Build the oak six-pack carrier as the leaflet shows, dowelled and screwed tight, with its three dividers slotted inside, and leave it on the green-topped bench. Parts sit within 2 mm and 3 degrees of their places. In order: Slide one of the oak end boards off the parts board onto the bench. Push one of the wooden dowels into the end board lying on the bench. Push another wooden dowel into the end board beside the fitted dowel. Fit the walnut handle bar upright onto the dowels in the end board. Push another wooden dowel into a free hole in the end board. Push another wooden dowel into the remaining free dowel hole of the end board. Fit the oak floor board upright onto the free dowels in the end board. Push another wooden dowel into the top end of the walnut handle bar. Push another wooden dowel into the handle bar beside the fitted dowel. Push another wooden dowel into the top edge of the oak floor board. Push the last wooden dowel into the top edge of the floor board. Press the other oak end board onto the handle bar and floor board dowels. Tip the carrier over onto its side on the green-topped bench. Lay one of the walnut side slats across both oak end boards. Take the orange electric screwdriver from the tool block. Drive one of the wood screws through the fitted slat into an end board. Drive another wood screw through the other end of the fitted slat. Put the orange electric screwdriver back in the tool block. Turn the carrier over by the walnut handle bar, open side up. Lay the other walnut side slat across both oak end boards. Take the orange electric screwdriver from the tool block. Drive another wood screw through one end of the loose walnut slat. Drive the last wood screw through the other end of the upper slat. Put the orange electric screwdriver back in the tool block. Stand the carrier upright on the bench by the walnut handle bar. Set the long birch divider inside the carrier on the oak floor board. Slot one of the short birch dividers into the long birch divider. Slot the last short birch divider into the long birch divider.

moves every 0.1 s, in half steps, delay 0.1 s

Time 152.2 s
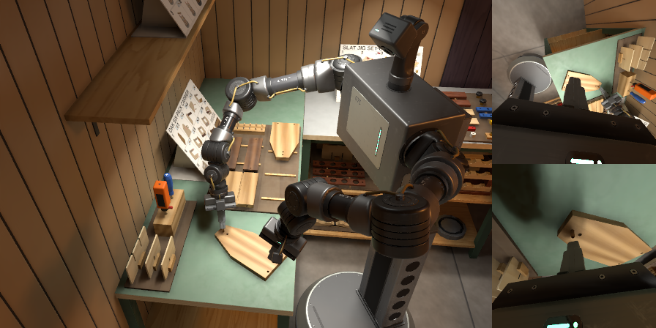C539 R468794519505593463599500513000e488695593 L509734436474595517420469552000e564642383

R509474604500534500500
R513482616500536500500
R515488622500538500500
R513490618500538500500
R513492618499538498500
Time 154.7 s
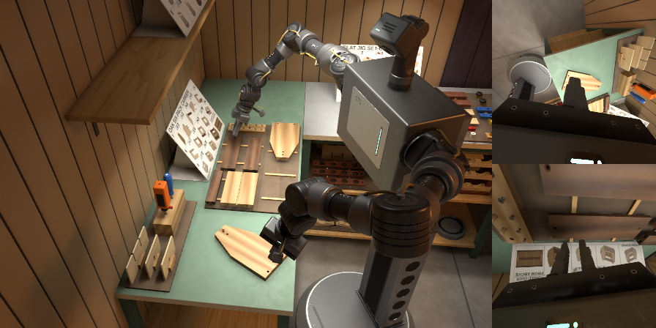C539 R476788663463593496509500400020e546679670 L509734436474595517420469552000e564642383

R507510617500534500500
R508518605500526500500
R507528590500518500500
R506530564
R504524544
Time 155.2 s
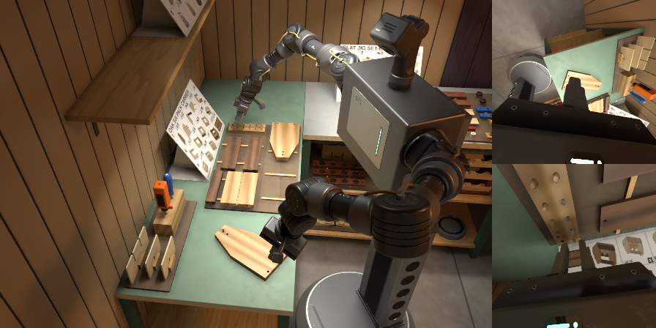C539 R477792688463593504487499401020e544682669 L509734436474595517420469552000e564642383

R503514522503500500500
hold
hold
hold
hold
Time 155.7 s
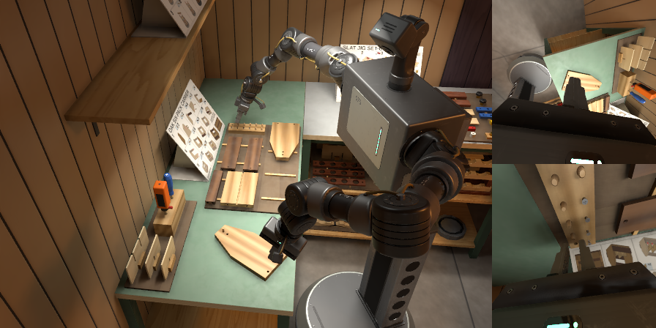C539 R478795692463593505487500401020e543684669 L509734436474595517420469552000e564642383

hold
hold
R500510497
R500520497
R500528497
R500524500500502500500
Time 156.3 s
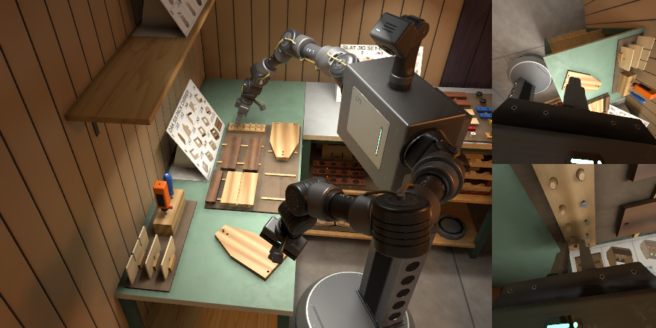C539 R478798692463593505487500401020e541686668 L509734436474595517420469552000e564642383

R502516499
hold
hold
R500498500500500500480
hold
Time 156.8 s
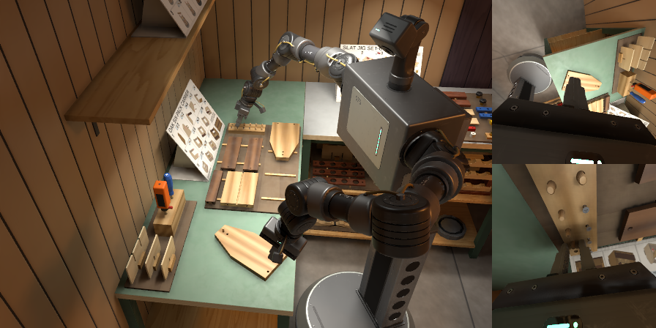C539 R478800691463593505486500401020e541687667 L509734436474595517420469552000e564642383

R500500500
hold
hold
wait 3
R500484500
R500466497
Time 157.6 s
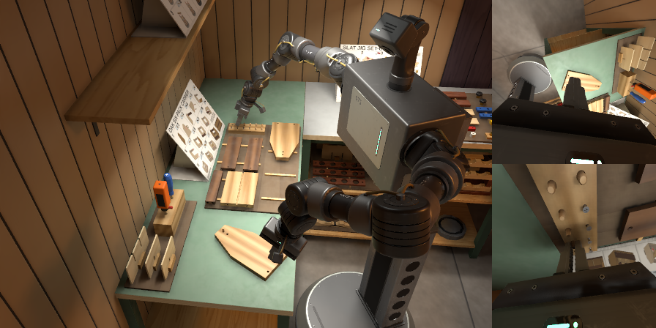C539 R478800692463593505486500401006e541687667 L509734436474595517420469552000e564642383

R498446484501494502500
R500442461500488500500
R499458425500476500500
R495480396500466500500
R494496377500460500500
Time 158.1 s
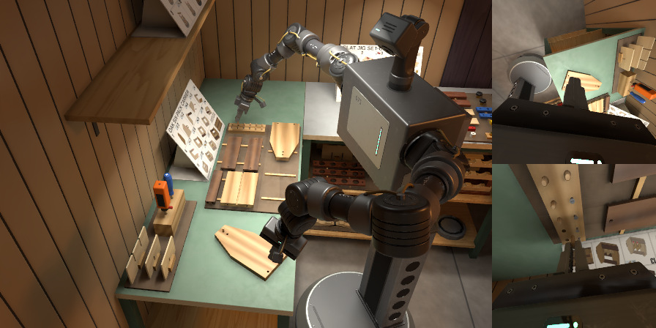C539 R478789682462593502496500400006e547679671 L509734436474595517420469552000e564642383

R493498373497460500500
R497498370497460500500
R498498372500460500500
R498496372500458500500
R498496372500458500500
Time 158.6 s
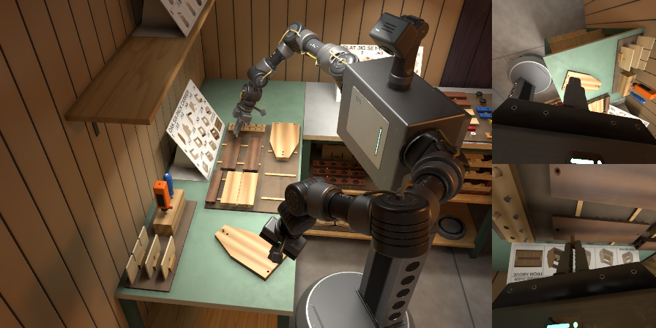C539 R477789652464593490529501404006e545680670 L509734436474595517420469552000e564642383

R497496370499458498500
R498498372499460498500
R498498372500460500500e450516474
R498498372500460500500
R496496373500460500500
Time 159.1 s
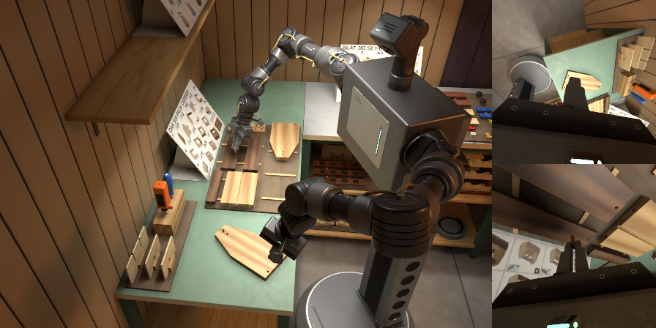C539 R476788624469593479557500418006e537684666 L509734436474595517420469552000e564642383

R500498375499460498500
R499498374500458500500
R499496374500458500500
R497498375500460500500
R497498375499460498500
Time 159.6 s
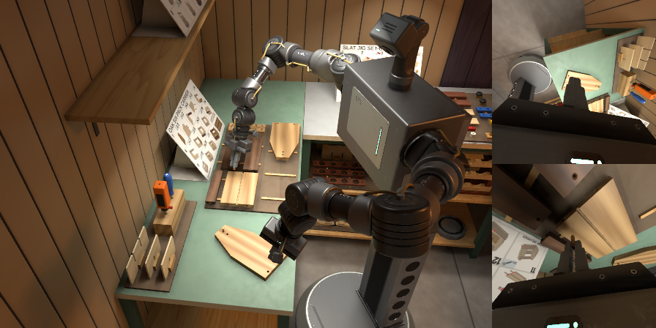C539 R476787590479593469583500445006e519690653 L509734436474595517420469552000e564642383

R497502375500460500500e427518424
R494502374500460500500e426514415
R493506375500460500500
R490508378500460500500
R488512379500460500500
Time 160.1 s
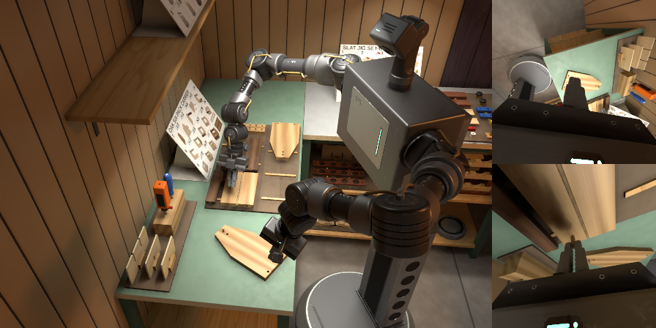C539 R475788560491593464597500475006e502695632 L509734436474595517420469552000e564642383

R485514378500462500500
R485514378500462500500
R487516382500464500500
R491520394500470500500
R496524407498480501500
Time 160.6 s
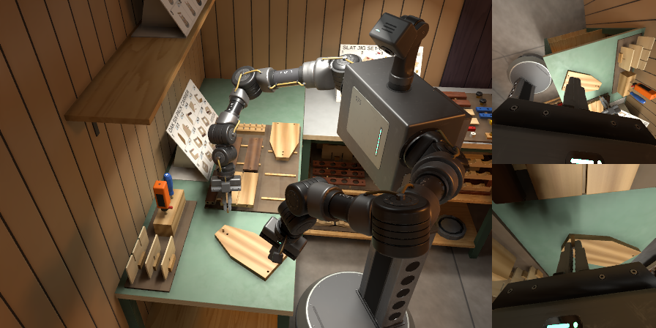C539 R471792531503593463600499507006e491699604 L509734436474595517420469552000e564642383

R500522431500490503500
R504520453
R504512478
R503506493500500500500
hold
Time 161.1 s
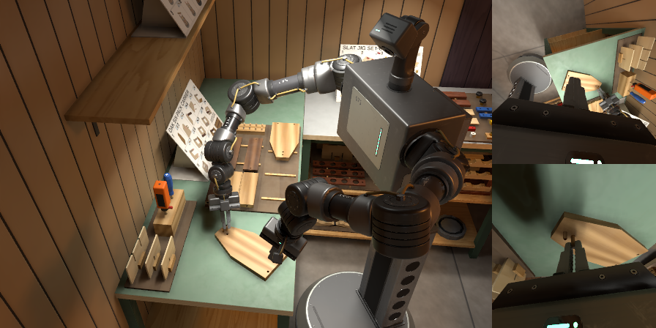C539 R471797519505593463599500514006e490702594 L509734436474595517420469552000e564642383

R500498500
hold
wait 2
R502500496
R501502492
R502502489
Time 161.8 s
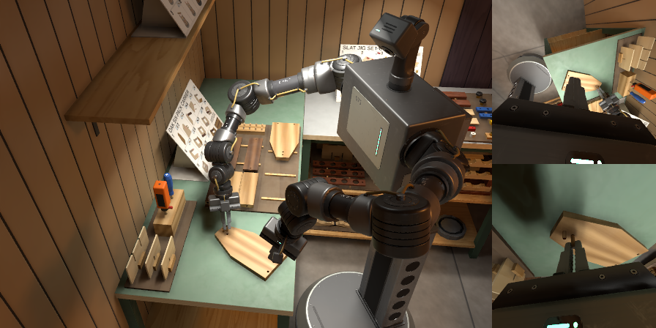C539 R472797518505593463599500514006e490702594 L509734436474595517420469552000e564642383

R500502490
R500502493
R500504497
R500506500
R501506502
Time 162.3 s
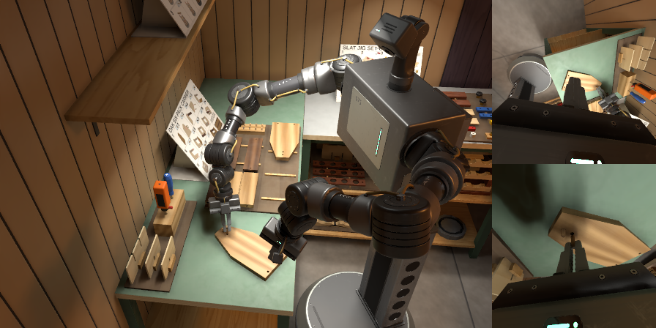C539 R472798516505593463599500514006e490703592 L509734436474595517420469552000e564642383

R500506500
R500506500
R500506500
R500506500
hold
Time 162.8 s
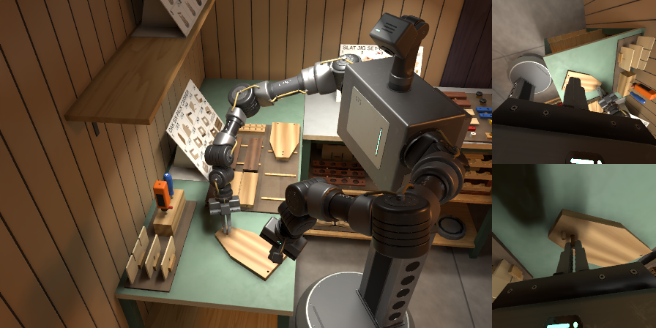C539 R472799516505593463599500514006e490704591 L509734436474595517420469552000e564642383

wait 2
R502504499
R502508499
R502512499
R502514499500500500510
R502510499500498500508
